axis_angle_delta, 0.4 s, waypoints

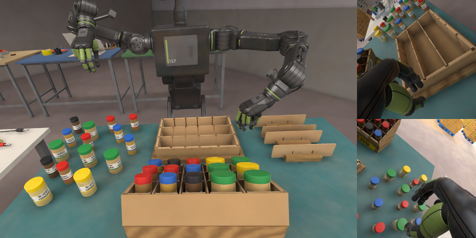R 365 -329 1118, 0 0 -100, 100 0 0, 44, tips 15 17 124, 23 76 126, 6 77 125, -10 40 66, -22 39 60. L 493 246 899, 0 -3 -100, -5 100 -3, 14, tips 15 -32 125, 23 -62 125, 6 -61 125, -10 -40 66, -21 -39 59. Base. Camera 1116 46 1317, -85 -7 -51, -4 100 -7

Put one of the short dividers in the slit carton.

right position: 0.0 0.0 0.0; gripper: 4.3; thumb: 0.0 0.0 0.0; index: 0.0 0.0 0.0; middle: 0.0 -0.1 0.0; ring: 0.0 0.0 -0.1; little: 0.1 0.0 0.0
left position: 2.3 6.3 0.0; rotation: 0.01 0.01 1.00 30.5; gripper: 1.5; thumb: 0.0 0.0 -0.1; index: 0.0 -0.1 0.0; middle: 0.0 -0.1 0.0; ring: 0.0 0.0 0.0; little: 0.0 0.0 0.0
base: 0.0 0.0 0.0
